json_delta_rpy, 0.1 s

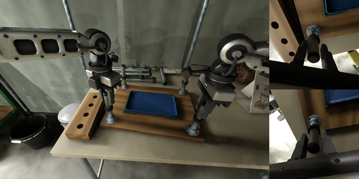R 329 -306 136, -1 1 -100, 93 -36 -1, 31. L 460 6 138, 0 0 -100, -73 -68 0, 31. Base. Camera 125 -20 426, 78 -18 -60, -23 -97 0

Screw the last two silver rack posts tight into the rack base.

{"right": {"position": {"x": 0.0, "y": -0.1, "z": 0.0}, "rotation": {"roll": 0.4, "pitch": -0.2, "yaw": 11.1}}, "left": {"rotation": {"roll": 0.0, "pitch": 0.0, "yaw": 10.4}}}
